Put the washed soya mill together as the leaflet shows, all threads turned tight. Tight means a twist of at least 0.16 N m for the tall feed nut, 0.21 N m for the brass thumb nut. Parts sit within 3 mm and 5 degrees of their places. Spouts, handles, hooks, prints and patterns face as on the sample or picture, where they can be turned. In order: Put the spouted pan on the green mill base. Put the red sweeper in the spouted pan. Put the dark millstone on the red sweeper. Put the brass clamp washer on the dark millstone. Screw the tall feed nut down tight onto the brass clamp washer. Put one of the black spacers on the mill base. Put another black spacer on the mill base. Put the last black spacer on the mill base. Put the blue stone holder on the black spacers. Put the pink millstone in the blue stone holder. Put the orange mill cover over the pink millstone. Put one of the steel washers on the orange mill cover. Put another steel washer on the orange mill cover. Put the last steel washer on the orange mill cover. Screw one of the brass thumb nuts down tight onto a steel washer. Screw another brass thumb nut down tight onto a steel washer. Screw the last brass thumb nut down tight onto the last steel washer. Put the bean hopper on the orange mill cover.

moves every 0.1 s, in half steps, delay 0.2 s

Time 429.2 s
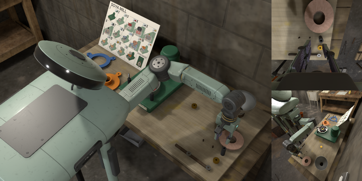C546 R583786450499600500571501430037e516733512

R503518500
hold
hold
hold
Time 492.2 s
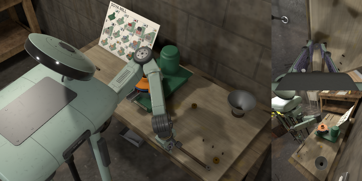C546 R523803456519596519567473569022e498736531

R505448591e410512559
R504450592e409512551
R504450592e410510543
R501450595e404492531
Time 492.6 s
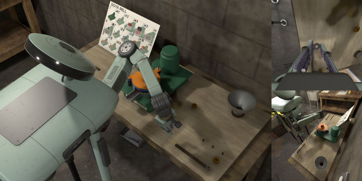C546 R524790473519596519567473569022e480735543

R497450592e401478522
R491448592e409490515
R484450592e413502513
R475452590e401486503
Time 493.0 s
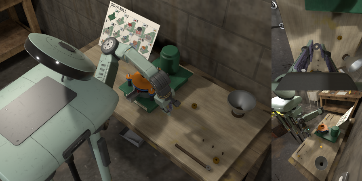C546 R524779493519596519567473569022e459735551

R459456585e396488499
R445462579e391492493
R436474577e384498485
R429482574e382500475
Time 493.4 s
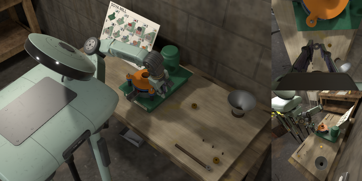C546 R516769513519596519568473569022e437734553

R425488569e385506471
R421492568e386506461
R421494568e394510454
R420494566e398510448
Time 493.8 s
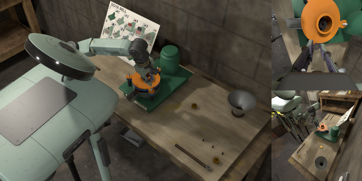C546 R500765529519596519567473569022e411734548

R420496566e407510444
R422498563e424518451
R440512550e441512456
R459526536e456506462
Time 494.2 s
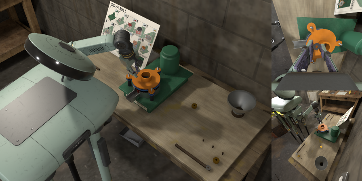C546 R483764544519596519567473569022e388737536

R477532520
R492530507
R499518502
hold
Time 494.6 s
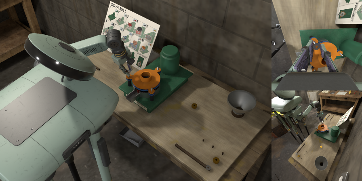C546 R475769550519596519567473569022e378740529

hold
R500500500
R501504498501500498500
R501506498
R501508498
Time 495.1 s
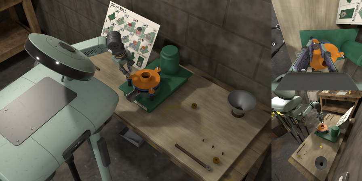C546 R474771550519596519567473569022e378742529

R500510500
R500512500
R500512500
R500510500
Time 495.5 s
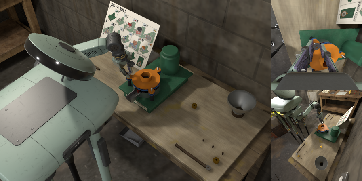C546 R475773550520596520567472569022e377743529

hold
hold
R500500500502500501508
hold
